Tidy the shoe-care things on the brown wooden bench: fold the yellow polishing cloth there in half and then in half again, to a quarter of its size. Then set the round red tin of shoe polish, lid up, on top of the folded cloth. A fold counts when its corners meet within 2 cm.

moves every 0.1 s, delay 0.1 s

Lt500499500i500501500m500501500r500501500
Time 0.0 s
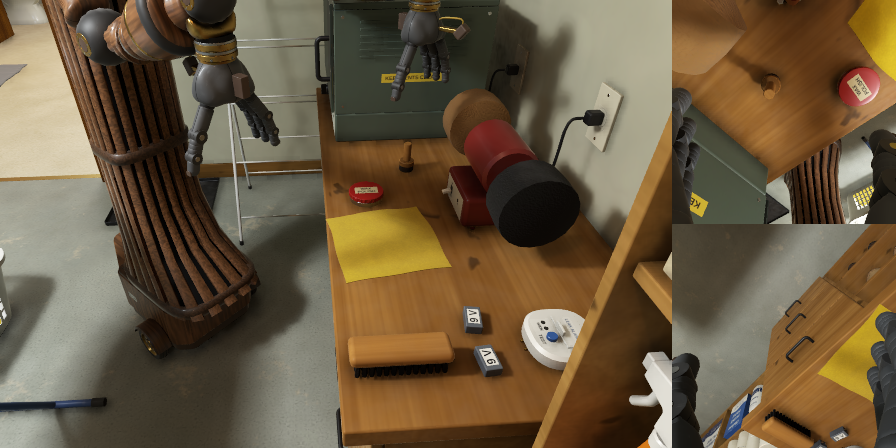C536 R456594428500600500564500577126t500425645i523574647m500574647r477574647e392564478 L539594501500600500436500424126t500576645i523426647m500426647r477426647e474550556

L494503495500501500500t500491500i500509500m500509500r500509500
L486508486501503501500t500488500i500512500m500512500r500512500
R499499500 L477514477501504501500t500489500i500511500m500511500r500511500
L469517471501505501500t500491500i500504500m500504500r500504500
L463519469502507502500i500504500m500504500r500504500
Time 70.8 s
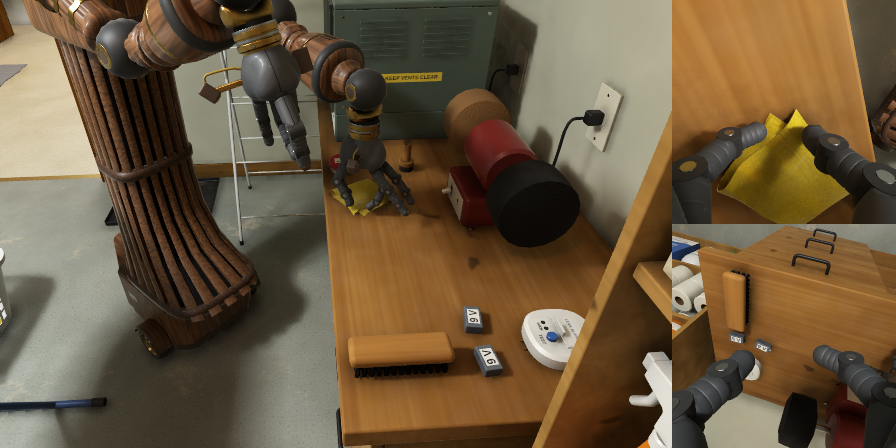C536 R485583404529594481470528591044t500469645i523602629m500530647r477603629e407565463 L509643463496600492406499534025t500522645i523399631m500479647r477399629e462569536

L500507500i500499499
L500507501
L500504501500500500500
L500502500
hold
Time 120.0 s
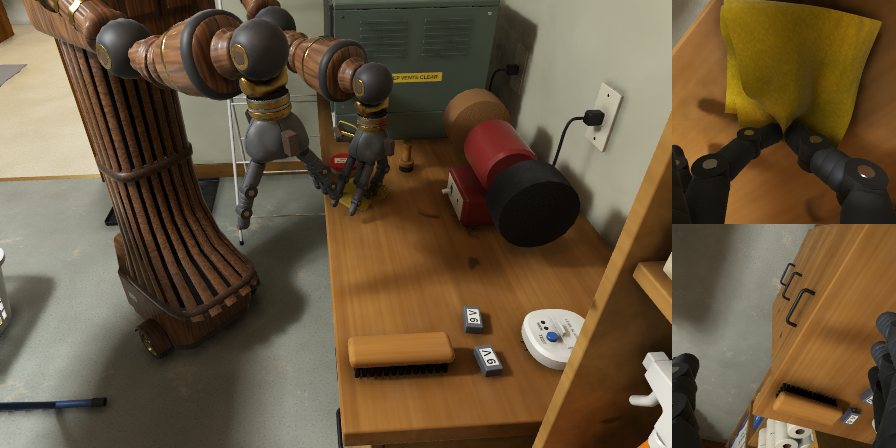C536 R479607410508600497581495558126t500424645i523574646m500573647r477575647e407565463 L514643474501600498567501574000t500509645i523411640m500492647r477415642e460577541

L492500505i500504502
L494502504i500505503
L496503502i500505503
L498502501i500504502
hold
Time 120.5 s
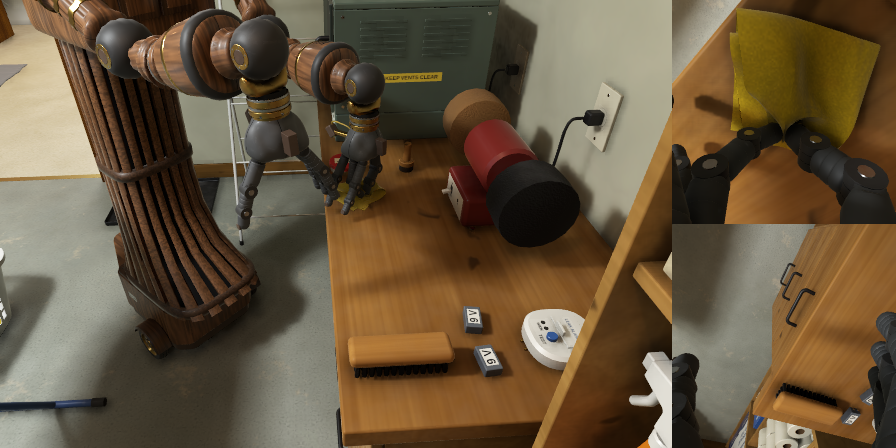C536 R479607410508600497581495558126t500424645i523574646m500573647r477575647e407565463 L511644476501600498567501574000t500509645i523416643m500492647r477416643e456582543

hold
Lt500492497i500498499m500513494r500497498
Lt500501499i500490494m500502497r500489492
Lt500512500i500483489m500489499r500483487
Lt500515500i500484488m500485499r500485489
Lt500514500i500489492m500485500
Lt500508500i500493494m500492500
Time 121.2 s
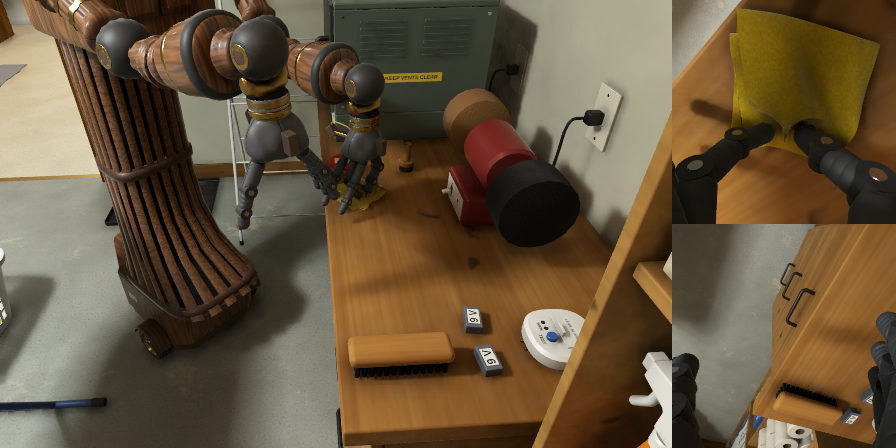C536 R479607410508600497581495558126t500424645i523574646m500573647r477575647e407565463 L511644476501600498567501574019t500519645i523402633m500482646r477405636e456582543

Li500496497
Lr500496497
L499499500
L498499499r500496496
L498498498r500497497
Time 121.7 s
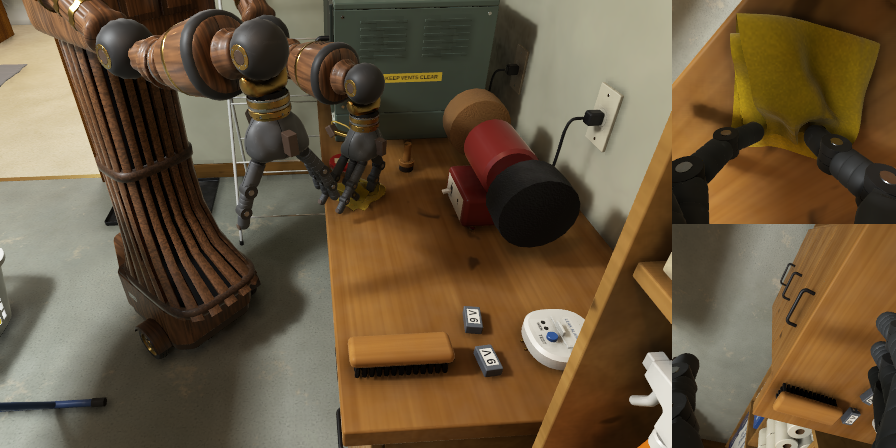C536 R479607410508600497581495558126t500424645i523574646m500573647r477575647e407565463 L511644476501600498567501574029t500525645i523397629m500477646r477400632e456582543

L499495498
L501493498
L502491497
L503491495
L505492493
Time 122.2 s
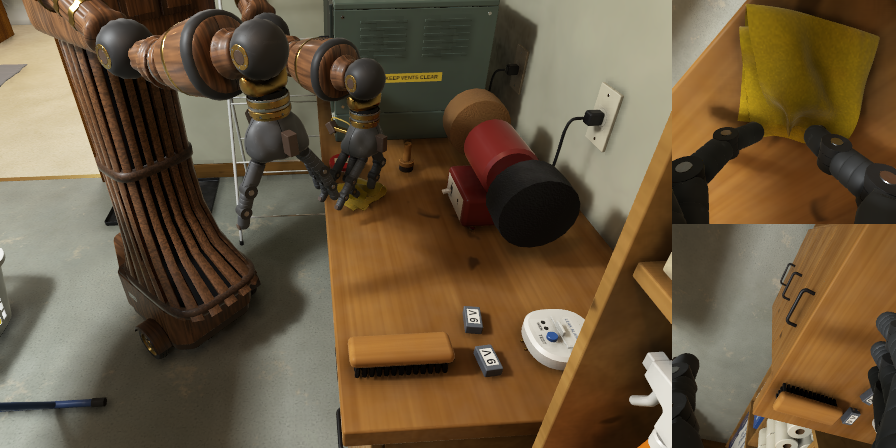C536 R479607410508600497581495558126t500424645i523574646m500573647r477575647e407565463 L511640474501600498567501574030t500525645i523397629m500477646r477398629e456581542

L507494492
L507497493
L505501495
L503503497
L502502499
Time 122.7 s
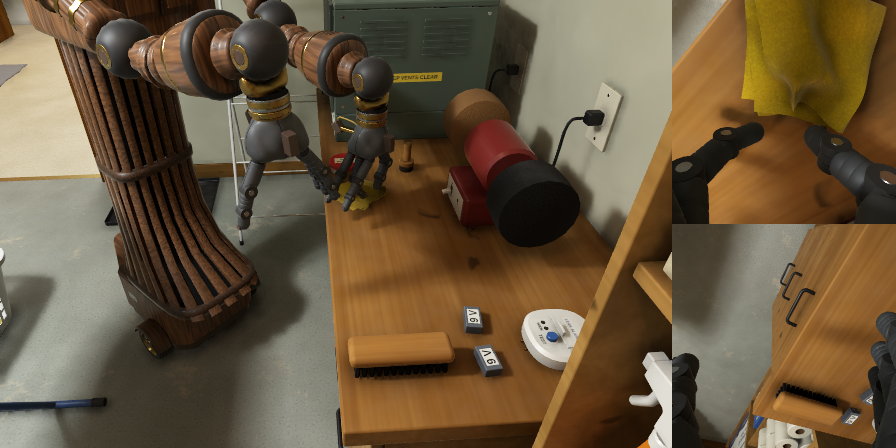C536 R479607410508600497581495558126t500424645i523574646m500573647r477575647e407565463 L515639471501600498567501574030t500525645i523397629m500477646r477398629e461573539

L500501500
hold
hold
hold
L500503502501495499500
L500507503502491498500
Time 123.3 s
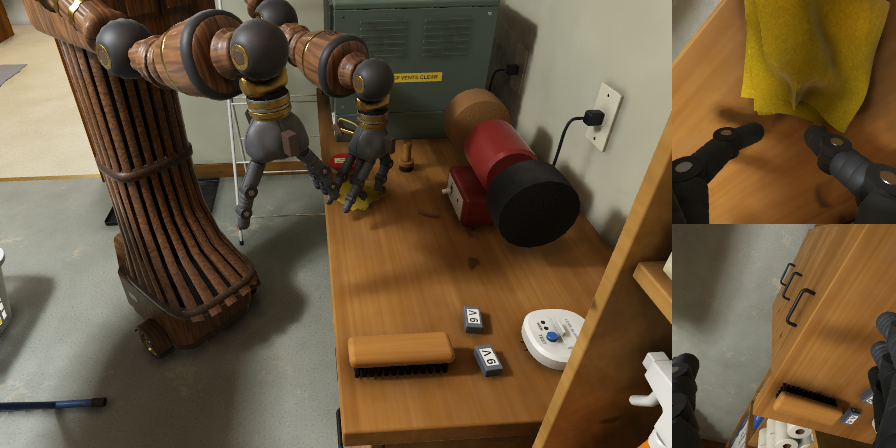C536 R479607410508600497581495558126t500424645i523574646m500573647r477575647e407565463 L515640470501600498566500575030t500525645i523397629m500477646r477398629e462572539

L500509502503490498500
L500508501503492498500
L499507500502496498500
L499507500
L500505500
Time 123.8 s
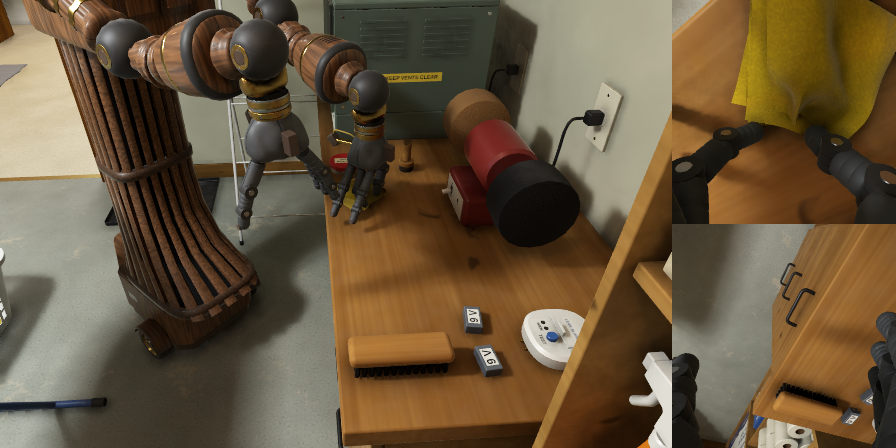C536 R479607410508600497581495558126t500424645i523574646m500573647r477575647e407565463 L515645471504600504555495583030t500525645i523397629m500477646r477398629e462569537

L500504500
hold
hold
Lm500499501
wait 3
L499502501501500500500
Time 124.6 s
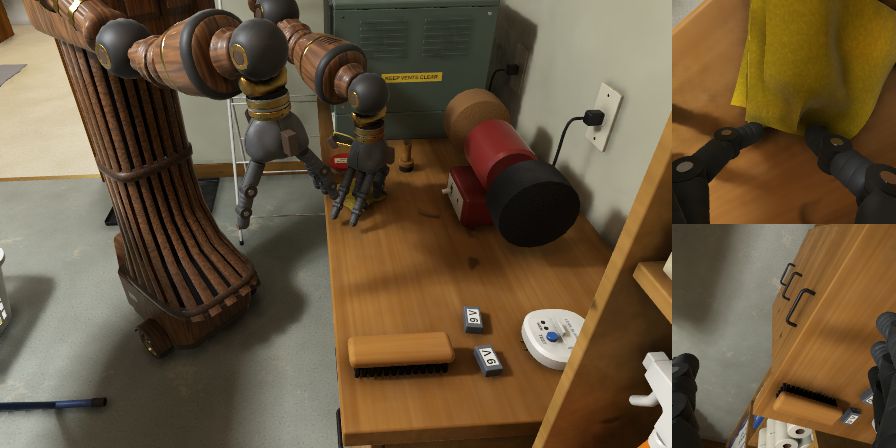C536 R479607410508600497581495558126t500424645i523574646m500573647r477575647e407565463 L515646471505600503555495583029t500525645i523397629m500478646r477398629e463568536

hold
hold
L500502501500500500500
Lt500496500m500503501
L500502502t500495500m500504500
L501502503501500500500m500505500
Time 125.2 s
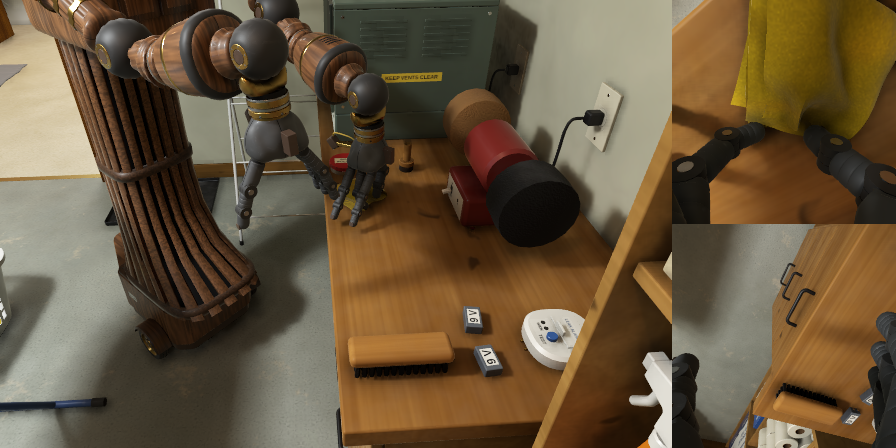C536 R479607410509600497581495558126t500424645i523574646m500573647r477575647e407565463 L515645471505600504555494583027t500524645i523397629m500479647r477398629e463567536

L501502503t500495500m500505500
L501502503501500499500t500495500m500505500
L501502504t500495500m500505500
L501502503501500500500t500495500m500505500
L501502503501500500500t500495500m500505500
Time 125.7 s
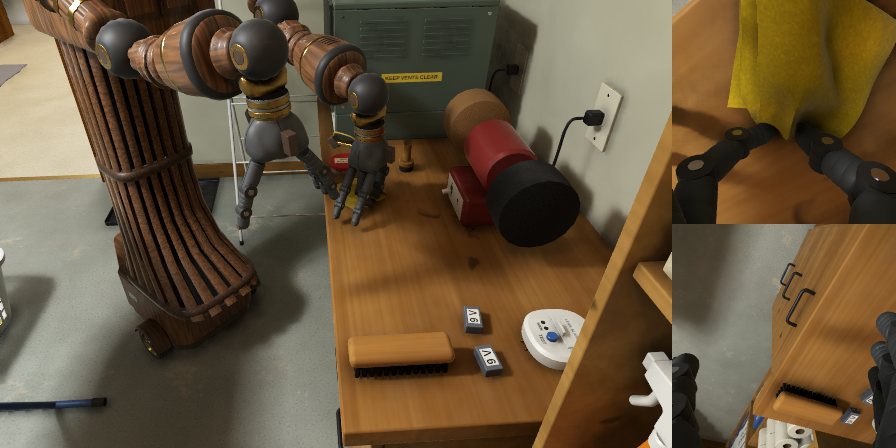C536 R479607410508600497581495558126t500424645i523574646m500573647r477575647e407565463 L516646473506600505555492583013t500517645i523397629m500486646r477398629e463568537

L501502503t500495500m500505500
L501501503t500495500m500505500
L501501503t500495500m500505500
L501501503t500495500m500505500
Lt500495500m500505500
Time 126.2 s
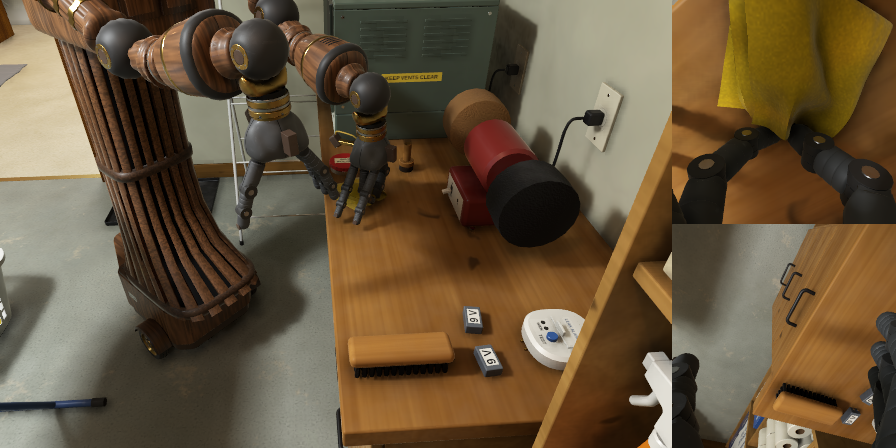C536 R479607410508600497581495558126t500424645i523574646m500573647r477575647e407565463 L517645474506600506555491583002t500511645i523397629m500491647r477398629e463569537

Lt500495500m500506499
Lt500498499m500504498
Lt500494498i500501501m500510496r500502502
Lt500491496i500504504m500515493r500506505
Lt500489495i500508506m500517492
Li500507506r500506505
Li500506505r500506505
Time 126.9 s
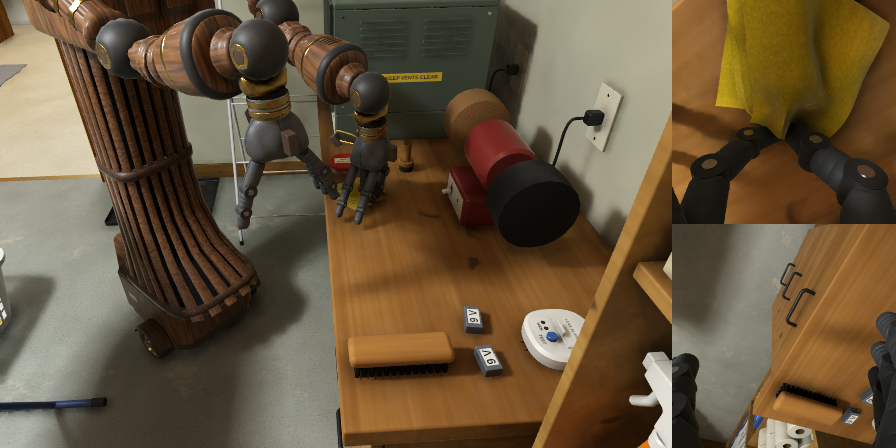C536 R479607410508600497581495558126t500424645i523574646m500573647r477575647e407565463 L517645474506600506555491583000t500510645i523401633m500492647r477402633e463570537

Li500507505r500507505
Lr500507505
L500500501r500507504
L499497500i500505503r500507504
L498495500t500490496i500505503
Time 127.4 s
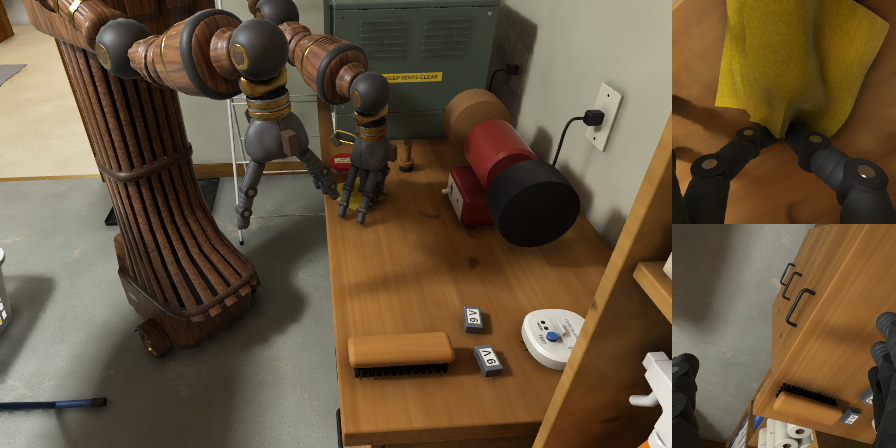C536 R479607410508600497581495558126t500424645i523574646m500573647r477575647e407565463 L517645474506600506555491583000t500510645i523411639m500492647r477411640e463570537

L497493499i500505503r500506503
L496492498i500504502
L495493497r500504502
Li500502501r500504502
L499499499i500503501
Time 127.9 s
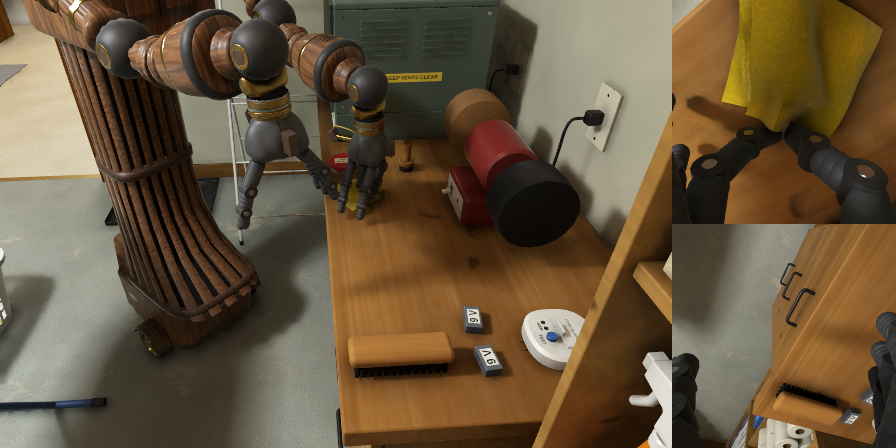C536 R479607410508600497581495558126t500424645i523574646m500573647r477575647e407565463 L515642473506600506555492583000t500509645i523417643m500492647r477419644e461572537

hold
Li500503501
L500499501i500503501
L501496503499502501500
L503493505498505501500
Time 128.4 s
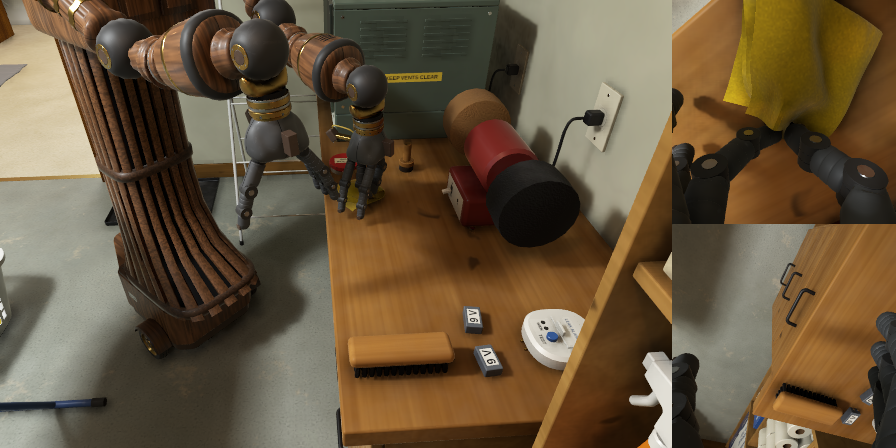C536 R479607410508600497581495558126t500424645i523574646m500573647r477575647e407565463 L515642473506600506555492583000t500509645i523422645m500492647r477422645e461571537

L504491506498507501500
L504491506499507501500
L504491505499506502500
L504491505498506502500
L502491503498506501500
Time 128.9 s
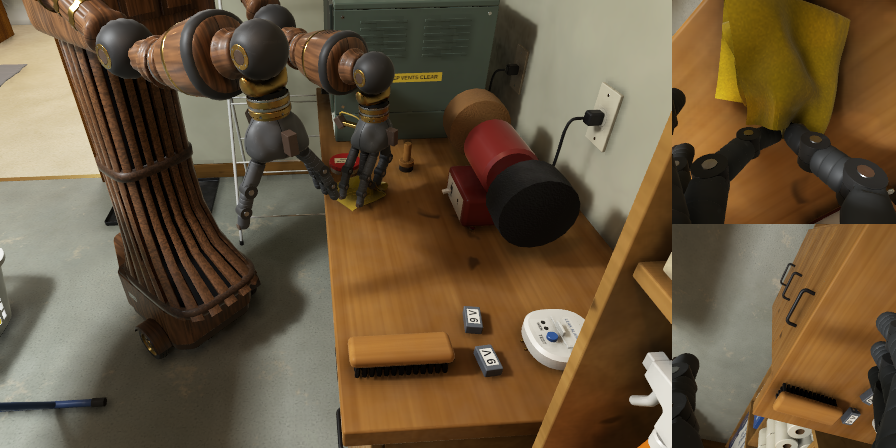C536 R479607410508600497581495558126t500424645i523574646m500573647r477575647e407565463 L517637476504600502565496576000t500509645i523422645m500492647r477422645e460576540

L500492501499505501500
L499495500
hold
hold
hold
hold
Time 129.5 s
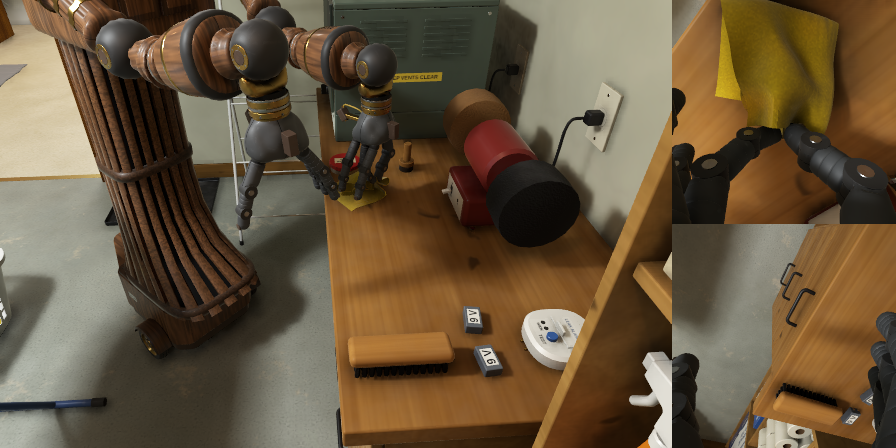C536 R479607410508600497581495558126t500424645i523574646m500573647r477575647e407565463 L517634476503600500569498572000t500509645i523422645m500492647r477422645e460577541

L498499499498501503500
L497499498497502506500
L496500497496503507500
L495502496495503508500
L495504496496503509500
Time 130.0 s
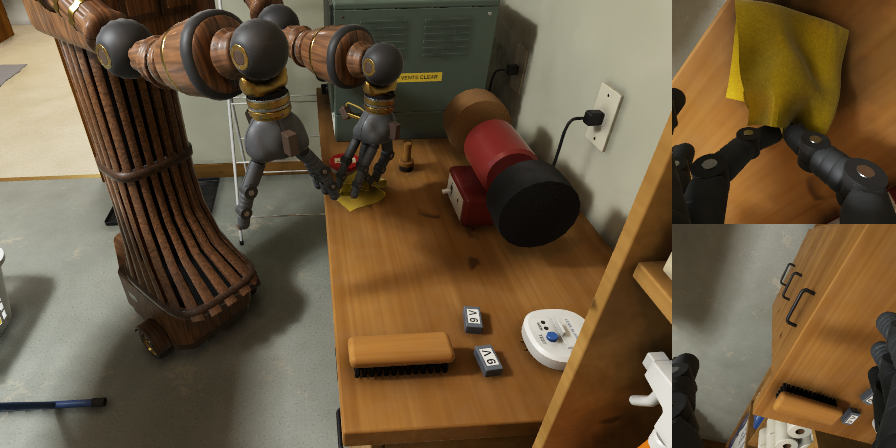C536 R479607410508600497581495558126t500424645i523574646m500573647r477575647e407565463 L516635475494600495571508570000t500509645i523422645m500492647r477422645e462576542

L495504496496503508500
L494505497496503507500
L495505498496502506500
L497505498497502505500
L497505499498502505500
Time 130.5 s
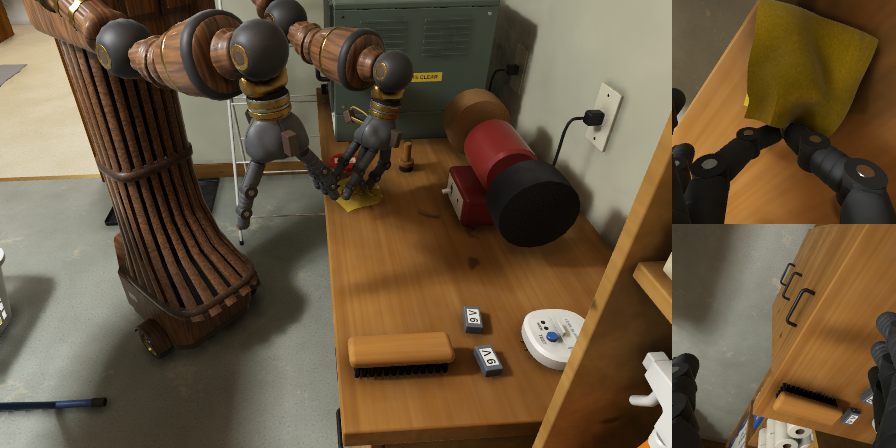C536 R479607410508600497581495558126t500424645i523574646m500573647r477575647e407565463 L513637473480597488573523565000t500509645i523422645m500492647r477422645e467573543

L498502499
hold
hold
hold
L501496500501498498500
L502492499502496497500
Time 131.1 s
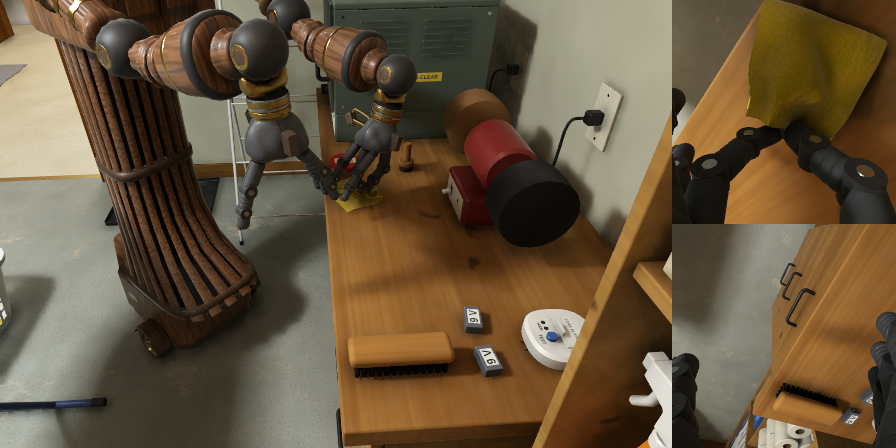C536 R479607410508600497581495558126t500424645i523574646m500573647r477575647e407565463 L512638472477596487573526563000t500509645i523422645m500492647r477422645e469571543

L502490499502495497500
L501490500503494497500
L499491500504494497500
L499491500503494496500
L497493501502494497500
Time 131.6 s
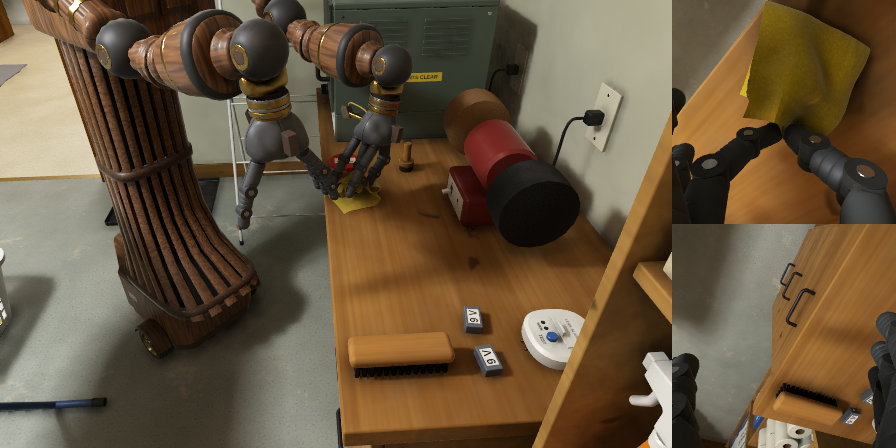C536 R479607410508600497581495558126t500424645i523574646m500573647r477575647e407565463 L513634472483598490567518572000t500509645i523422645m500492647r477422645e466572542

L494495501502495498500
L496497501
L499498500
hold
hold
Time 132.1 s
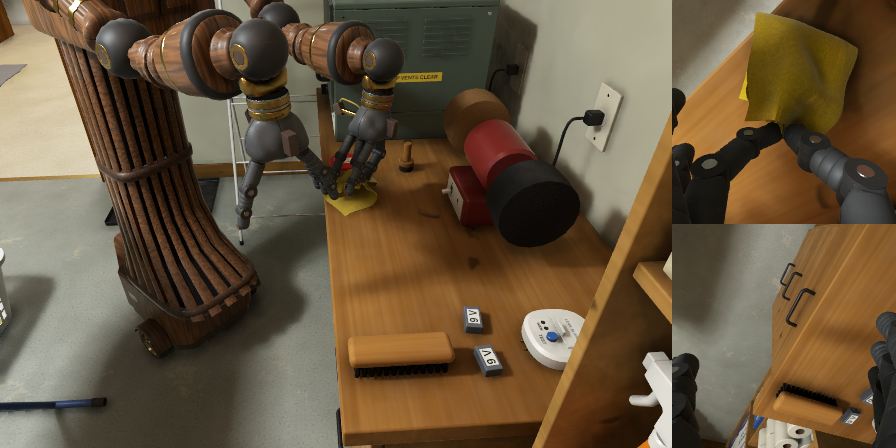C536 R479607410508600497581495558126t500424645i523574646m500573647r477575647e407565463 L512631472487599492563514576000t500509645i523422645m500492647r477422645e463575541

hold
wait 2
L498501502499501502500
L496503503497502503500
L495503504496502504500
L495503504497502506500
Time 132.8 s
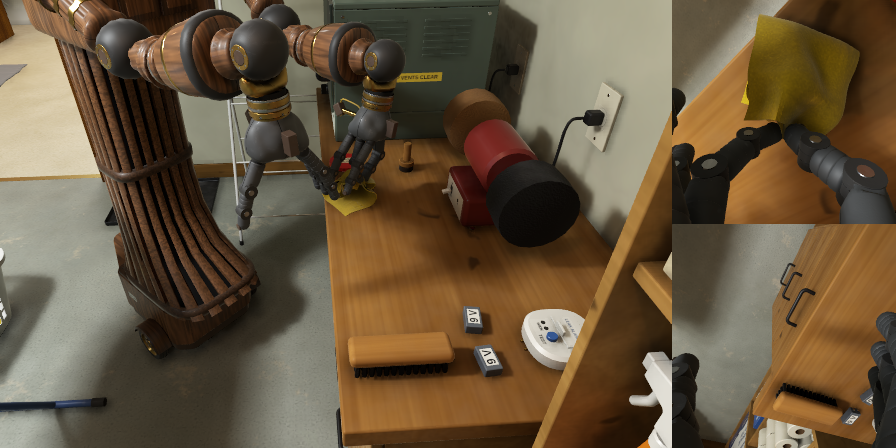C536 R479607410508600497581495558126t500424645i523574646m500573647r477575647e407565463 L511633473484598490564518575000t500509645i523422645m500492647r477422645e463576542

L495503503498502506500
L495503502498502505500
L496503502498501503500
L497503502498500502500
hold
